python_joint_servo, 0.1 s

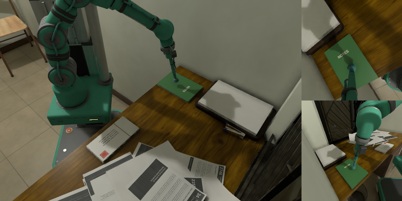R joints -97 6 23 98 -19 46 -110, 12 555 43, 5 25 -97, 36 -91 -22, 0. Torso joints 381. Camera 873 355 833, -67 5 -74, 7 100 0
arm.servo_j([-1.699, 0.102, 0.398, 1.707, -0.332, 0.804, -1.926])
arm.gripper.move(0.000)
torso.move(0.381)

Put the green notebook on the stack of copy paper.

arm.servo_j([-1.690, 0.151, 0.416, 1.679, -0.322, 0.754, -1.914])
